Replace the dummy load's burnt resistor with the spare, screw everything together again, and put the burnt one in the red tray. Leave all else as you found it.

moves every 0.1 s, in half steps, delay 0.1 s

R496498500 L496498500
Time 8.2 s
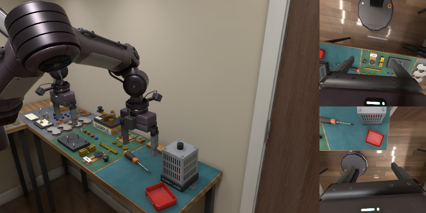C521 R484599408500600500579500439110e454507343 L403601467500600500421500561110e338486473

R496494500 L498496500
R498486498e502488504 L498488500e504490500
R498476498e504476504 L496476500e504478500
R496466500e504466504 L496464500e504466500
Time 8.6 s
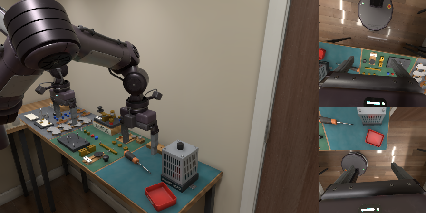C521 R485596408500600500579500439110e454504343 L403598467500600500421500561110e338483473

R496456500e502460504 L496456500e502462500
R496448500e500456504 L496448500e498458498
R496448500e500456504 L496450500e500458498
R496456500e502458504 L496458498e504462500
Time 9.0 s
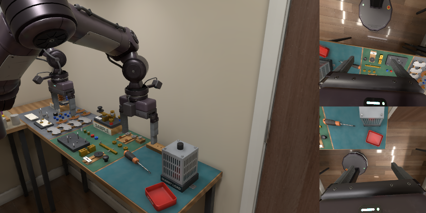C521 R484585408500600500579500439110e453495342 L403587467500600500421500561110e336473473

R498460500e502460504 L498462500e506464501
R498462500e504462504 L498462500e506464501
R496460500e502460504 L498460500e504462500
R496460500e502460504 L496462500e506464501
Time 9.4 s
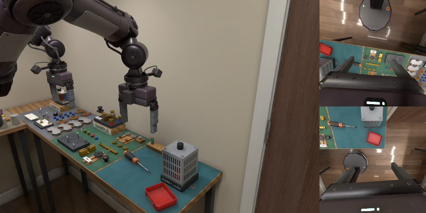C521 R485577408500600500579500439110e453486343 L403578467500600500421500561110e337465473

R496458498e502460504 L494462499e504464500
R496462498e504462504 L494462499e506464501
R496458500e504460504 L498458500e504462500
R496458500e502460504 L498458500e504462500
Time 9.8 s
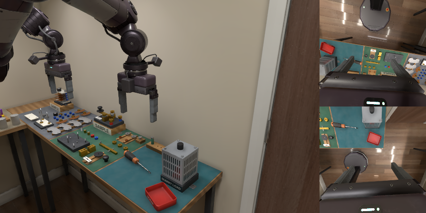C521 R484568408500600500579500439110e453477342 L403569467500600500421500561110e337456473

R496460500e502460504 L496460500e504462500
R496460500e504460504 L496460500e504462500
R496460500e504460504 L496460500e506462501
R496458500e504460504 L496460500e506462501
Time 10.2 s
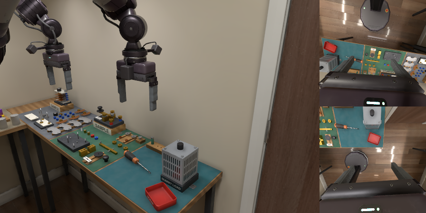C521 R484559408500600500579500439110e453468342 L403561467500600500421500561110e337447473

R496460500e504460504 L496462500e506462501
R496466500e504462504 L496468500e510464501
R496476498e505468507 L496476500e512472503
R496488498 L498488500
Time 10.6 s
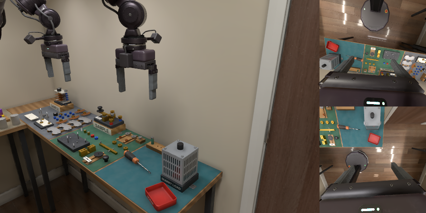C521 R484552408500600500579500439110e454460343 L403554467500600500421500561110e338439473

hold
hold
hold
hold
R496496500
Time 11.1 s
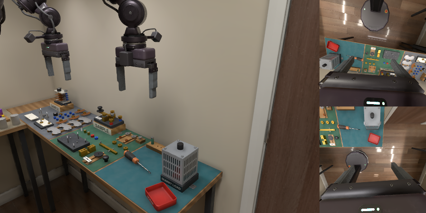C521 R484552408500600500579500439110e454460342 L403553467500600500421500561110e338439473

L496498498
L499502494498500498500
L502506486494498497500
L505510478491496495500
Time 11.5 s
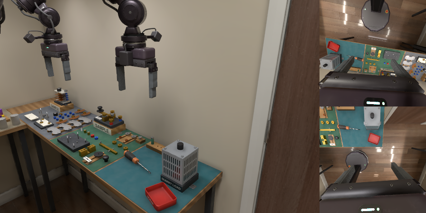C521 R484552408500600500579500439110e454460343 L404554465501600498420502560110e338439474

L507514471489496493500e506522533
L508516463487496492500e507530543
L511516457483492492500e507534547
L514516451479490490500e506540551
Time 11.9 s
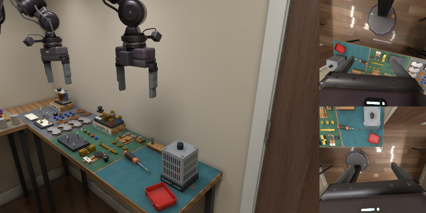C521 R484552408500600500579500439110e454460343 L407558457507599487418513556110e339445483

L516514448475488487500e503548557
L519510444473484487500e501556559
L521508444471480487500e499566558
L522504448469476488500e495574560
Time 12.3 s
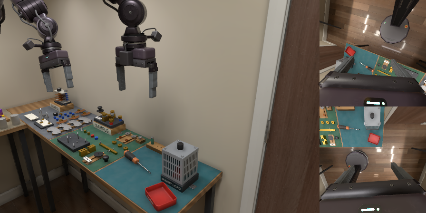C521 R484552408500600500579500439110e454460343 L412561445519593469414531541110e338457496

L526498453469472488500e491580559
L525494459467470488500e486586555
L526492469467466488500e478592552
L526490481467462490500e473594545
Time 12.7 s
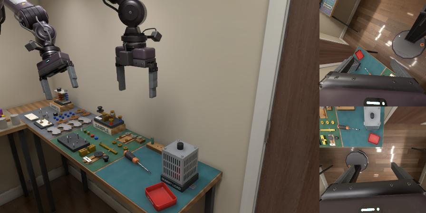C521 R484552408500600500579500439110e454460343 L418560436535581454411545511110e335476508

L525490493466458494500e467596538
L524494505466456496500e462598532
L520500518468454498500e457596525
L515506530470452500500e450592516
